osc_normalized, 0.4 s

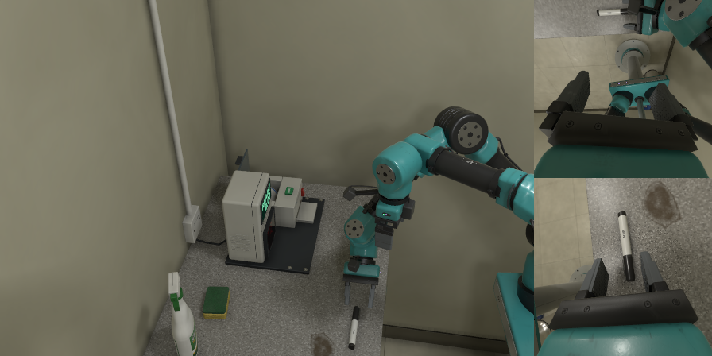R 590 19 57, 10 73 -67, 99 -13 0, 52. L 528 51 360, 0 0 -100, -36 -93 0, 94. Camera 674 1150 1393, 10 -78 -62, -100 -8 -6

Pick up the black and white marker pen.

[0.037, 0.030, -0.124, 0.000, 0.002, 0.013, 0.18, 0.000, 0.000, 0.000, 0.000, 0.000, 0.000, -1.00]
